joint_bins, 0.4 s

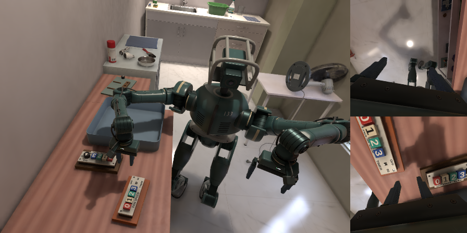R joints 98 47 -82 88 95 -104 26, 504 -265 916, 0 0 -100, 27 -96 0, 43. L joints 146 48 -122 96 -55 99 -140, 420 271 1044, 0 0 -100, 0 -100 0, 110. Torso joints 243. Base. Camera 958 87 1630, -74 -26 -62, -41 90 12

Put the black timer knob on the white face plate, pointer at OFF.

128 126 127 126 128 128 127 100 126 128 128 126 128 128 126 255 128 65 99 135
